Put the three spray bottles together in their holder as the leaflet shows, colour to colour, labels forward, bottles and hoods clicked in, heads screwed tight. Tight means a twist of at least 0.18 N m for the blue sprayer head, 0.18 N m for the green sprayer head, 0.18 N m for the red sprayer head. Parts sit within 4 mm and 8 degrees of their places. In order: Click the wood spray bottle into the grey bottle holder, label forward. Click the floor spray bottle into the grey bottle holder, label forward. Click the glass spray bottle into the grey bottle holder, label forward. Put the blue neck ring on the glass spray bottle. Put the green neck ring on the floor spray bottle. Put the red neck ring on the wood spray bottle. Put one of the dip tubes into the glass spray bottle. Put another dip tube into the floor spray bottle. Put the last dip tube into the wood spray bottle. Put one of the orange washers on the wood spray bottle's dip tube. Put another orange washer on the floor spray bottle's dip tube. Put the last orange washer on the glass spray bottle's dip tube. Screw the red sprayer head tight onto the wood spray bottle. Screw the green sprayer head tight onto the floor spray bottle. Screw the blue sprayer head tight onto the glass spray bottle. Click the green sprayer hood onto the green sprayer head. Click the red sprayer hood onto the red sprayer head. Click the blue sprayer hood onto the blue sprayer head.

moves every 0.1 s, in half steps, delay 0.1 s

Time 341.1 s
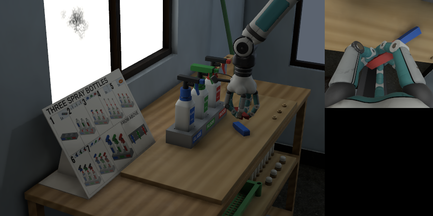C523 R567686673499600501595501532028t500487640i511487640m514523645r487523645l489487640e630548644

R507400580503480499500
R498402581503476499500
R487404582505466497500
R476408583505456497500
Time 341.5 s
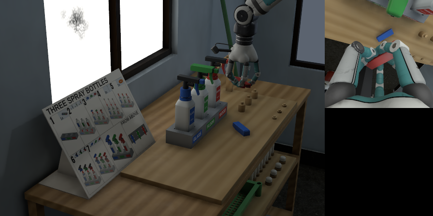C523 R568661693499600502587500550028t500487640i511487640m514523645r487523645l489487640e641544645

R463424587505452497500
R450444593508450496500
R443470597508452496500
R444494594508458496500
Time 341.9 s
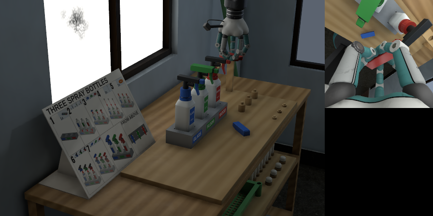C523 R560647710499600506566496575028t500487640i511486640m514523645r487523645l489487640e636547650

R460514569507470498500
R477522539506482500500
R493514517504490501500t500508495r516469478l515517487
R499504504
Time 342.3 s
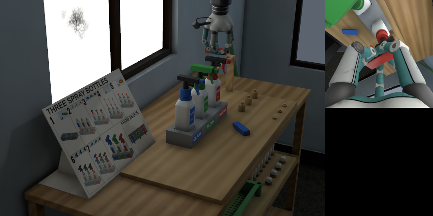C523 R550649726500600510546491588028t500487640i511486640m514523645r487523645l489487640e626555659

hold
hold
hold
R503498499
R503498497
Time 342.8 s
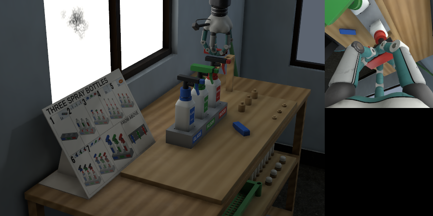C523 R550650727499599510544491589028t500487640i511486640m513522645r487523645l489486640e626555660

hold
hold
hold
R502504501
R502510501m483472480l515518486
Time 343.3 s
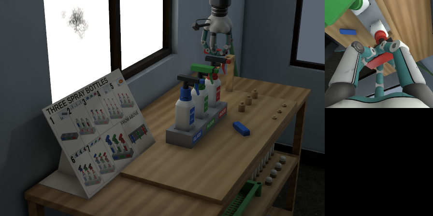C523 R550650726499599510545491589028t500487640i511486640m513522645r487523645l489486640e626555659

R502512501
R502510501
R503510499
R503508499499500497500
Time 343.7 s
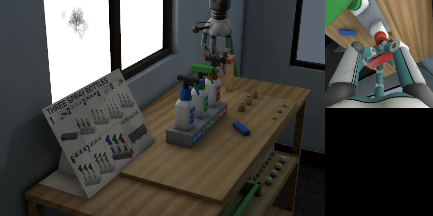C523 R550653726499599510545491589028t500487640i511486640m513523645r487523645l489486640e625556660

R502508501497500495500
R502508501498500493500
hold
hold
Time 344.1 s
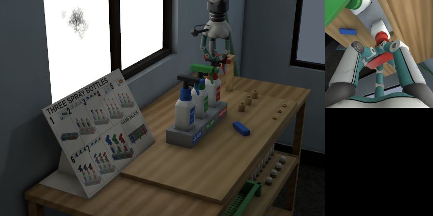C523 R550655726503600509544490589028t500487640i511486640m513523645r487523645l489486640e624558661

Rl515519486
hold
R502500501498500499500
R502514501
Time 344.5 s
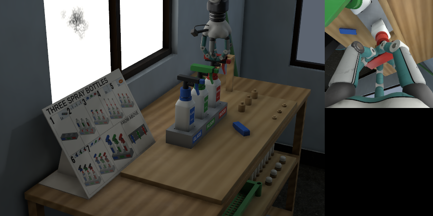C523 R550655726503600509544490589028t500487640i511486640m513523645r487523645l489486640e623558661

R502530501
R503536499
R503540499t500510494r518471478l515517487
R502540501
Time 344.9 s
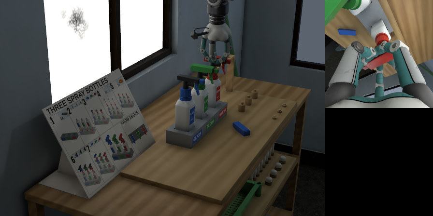C523 R550658727503600509544490589027t500487639i510487639m512523644r487523645l489487639e622559662

Rt500507496i487508491m488478487r513477486l513509491
R502526501t500502499i496504498m496492497r504491497l504504498
R502516501t500499500i500500501m501500500r499500500l500500501
R502512501i501500500m501500500r498500500l499500500
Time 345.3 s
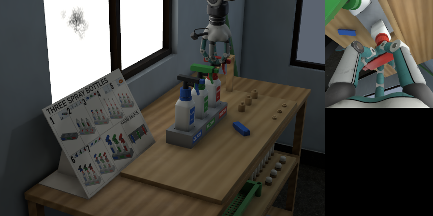C523 R550658726503600509544490589028t500487639i511486640m512524644r488524645l489487639e622559662

Rt500499500
R504500499t500499500i500500499m502499500r498499500l500500499
R504496499t500497500i501500500m503501500r497501500l499500500
Rt500489503i509500503m507505501r493504501l491500503
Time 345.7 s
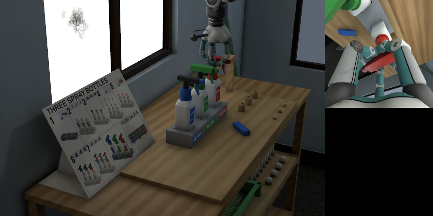C523 R550659726504600508544491589032t500485640i513485640m513525645r487525645l487485640e622559662

Rt500482505i516498504m512509501r489508500l484498504
Rt500479506i521496505m512510502r490509501l479496505
Rt500485504i521502504m507506501r494506501l480502504
Rt500491502i513503503r498502501l487503503
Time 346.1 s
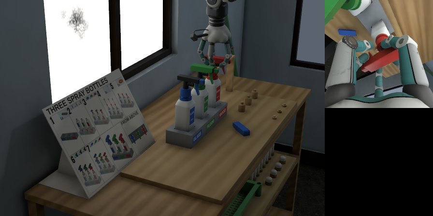C523 R550659726504600508544491589062t500465645i530483645m524534646r476533646l469483645e622559662

Ri506504501m499500500
R502484501t500498500m499499500
R502462501i502502500
R505448497499498502500t500496500i505502500m502502500r498502500l497500500
